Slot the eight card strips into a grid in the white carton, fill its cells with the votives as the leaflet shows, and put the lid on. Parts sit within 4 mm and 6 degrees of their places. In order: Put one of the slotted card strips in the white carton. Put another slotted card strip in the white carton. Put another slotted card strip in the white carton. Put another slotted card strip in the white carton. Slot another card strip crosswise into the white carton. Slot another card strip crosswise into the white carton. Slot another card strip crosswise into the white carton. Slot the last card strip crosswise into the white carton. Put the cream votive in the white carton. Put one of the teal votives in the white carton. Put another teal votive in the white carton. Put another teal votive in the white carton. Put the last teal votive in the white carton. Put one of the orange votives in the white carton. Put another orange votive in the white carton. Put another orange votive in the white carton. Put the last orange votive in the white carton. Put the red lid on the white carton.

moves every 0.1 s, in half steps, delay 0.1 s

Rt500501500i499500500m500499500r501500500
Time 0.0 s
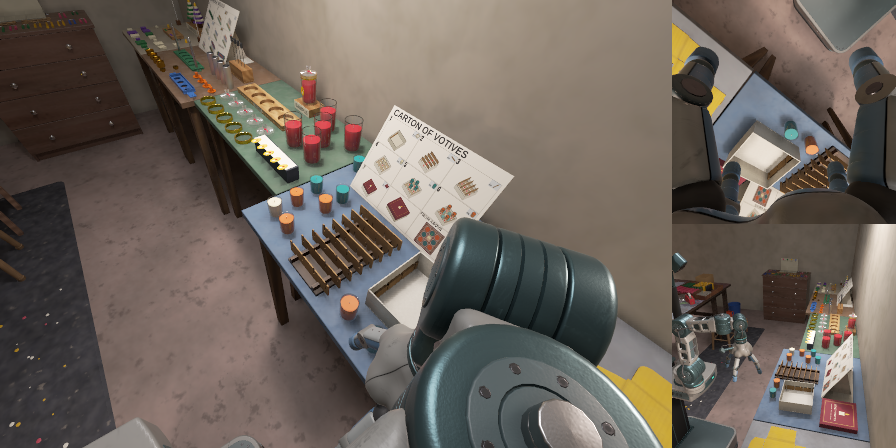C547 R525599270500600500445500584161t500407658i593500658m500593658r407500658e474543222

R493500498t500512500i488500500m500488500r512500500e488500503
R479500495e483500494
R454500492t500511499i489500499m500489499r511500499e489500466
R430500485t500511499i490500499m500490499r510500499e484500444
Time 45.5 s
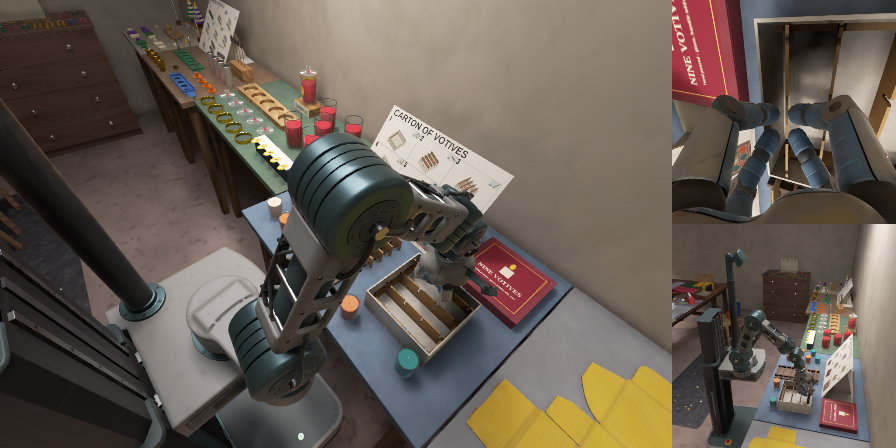C547 R571652349523595521403521513021t500480657i520500657m500520657r480500657e506548305

R511496511
R509498507
hold
Rt500499501
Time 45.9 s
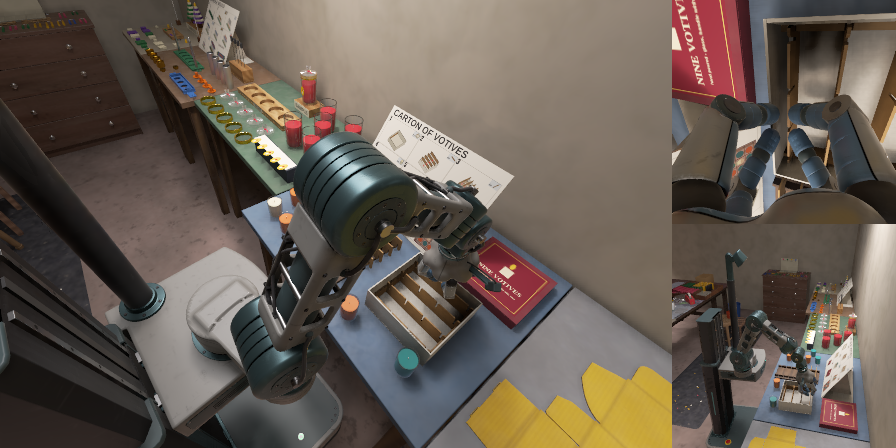C547 R573651351523595521403521513021t500480657i520500657m500520658r480500657e507548306

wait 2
R498488501t500498501i502500501m500501500r498500501
R495474504t500497501
R482464514494502502500t500499500
R462466524489502504500i501500500m500501500r499500500
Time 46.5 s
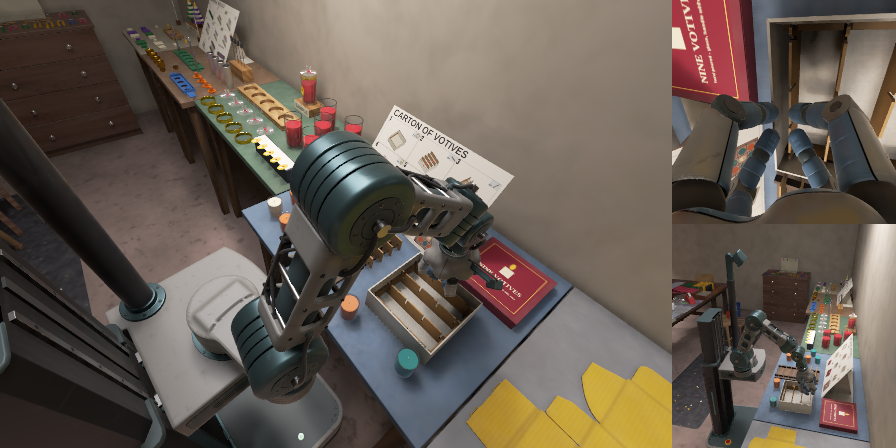C547 R572649351523595521403521513024t500478658i521500658m500521658r479500658e506547305

R436478540484502504500
R417492552481502507500
R408500560483502511500
R406502561488502513500
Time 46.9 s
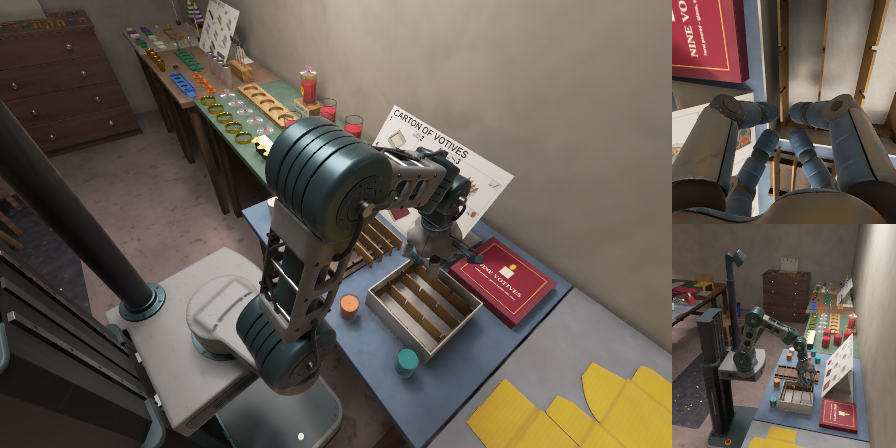C547 R560644358520597511403519513024t500478658i522500658m500521658r478500658e500545309

R404500557491502514500
R404500557493502516500
R405500559494500517500
R407502558494500517500
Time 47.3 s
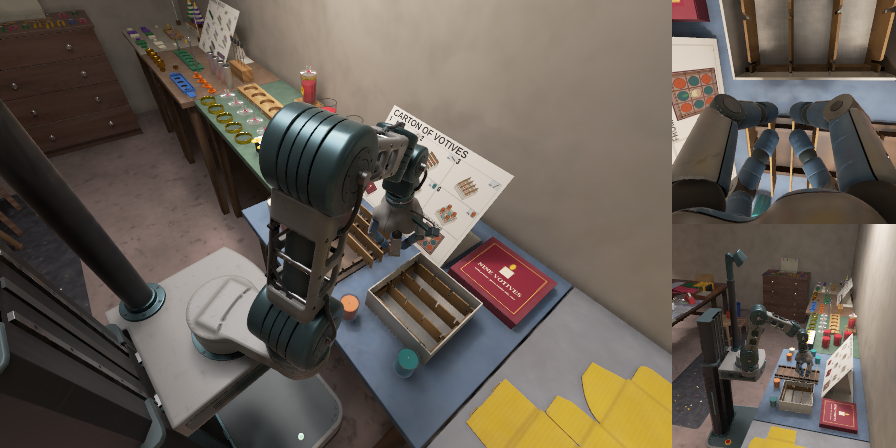C547 R540644371511599504401510514025t500478658i522500658m500522658r478500658e498544316

R412506554495500515500
R422512548495500510500
R442514534
R465512520500500504500e501510514
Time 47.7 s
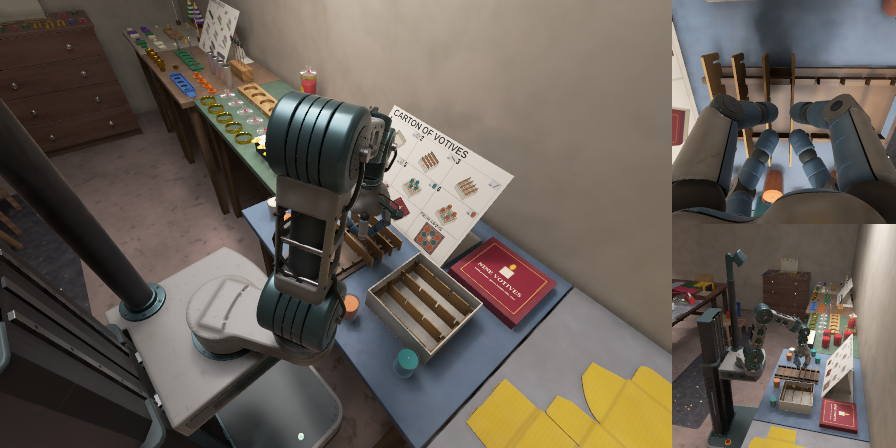C547 R522645383501600500401501514025t500478658i522500658m500522658r478500658e498545324

R484508508
hold
hold
hold
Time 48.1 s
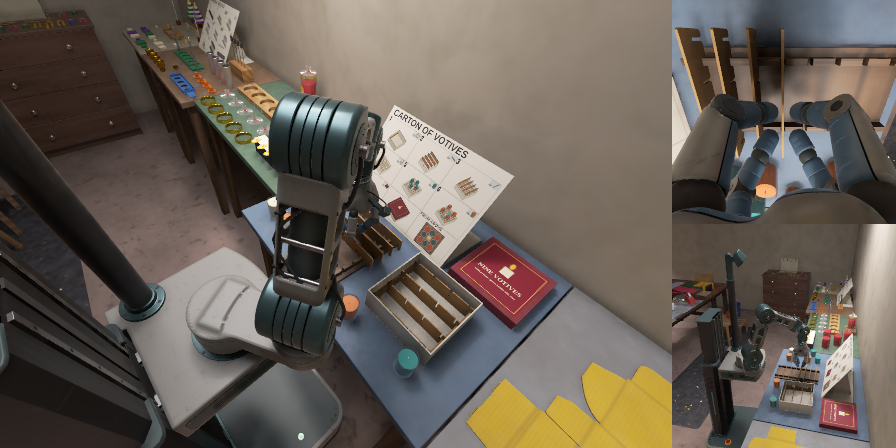C547 R517647385499600500401499514025t500478658i522500658m500522658r478500658e498546326

hold
hold
R500512500
R502526499499500498500
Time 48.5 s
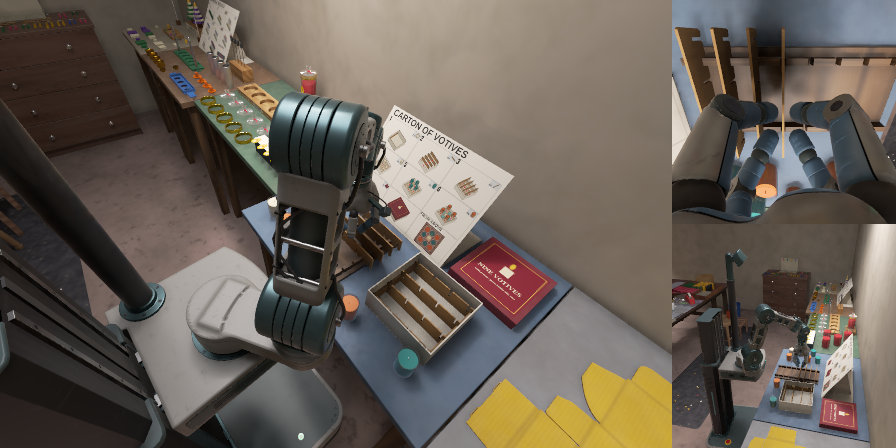C547 R517647385499600500401499514025t500478658i522500658m500522658r478500658e498546326

R502538499
R501540502
R500536500
R502526499
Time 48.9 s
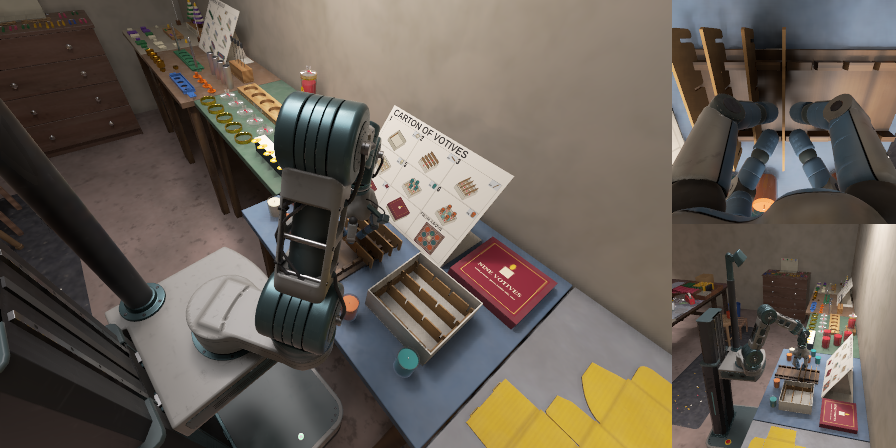C547 R517654385500600500401500514025t500478658i522500658m500522658r478500658e499547329

hold
R500502500
hold
hold
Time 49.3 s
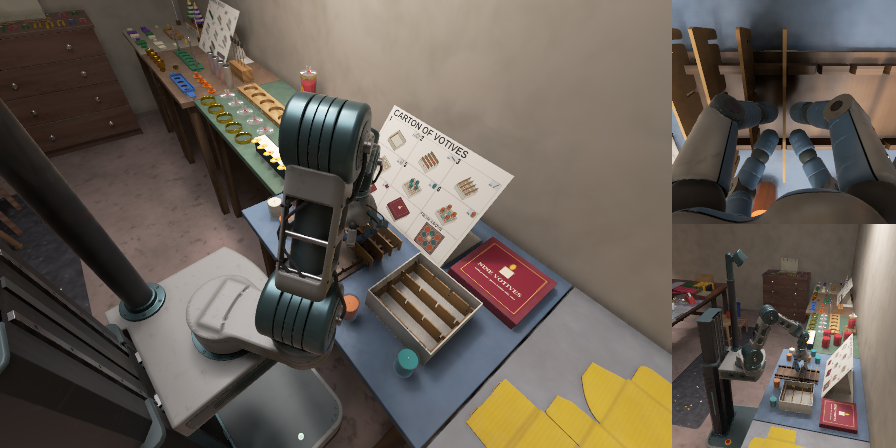C547 R517657385500600500401500514025t500478658i522500658m500522658r478500658e500548331

R500500500t500506500i494500500m500495500r505500500
hold
Rt500506500i494500500m500495500r505500500
Rt500506500i494500500m500495500r506500500
Rt500506500i494500500m500495500r506500500
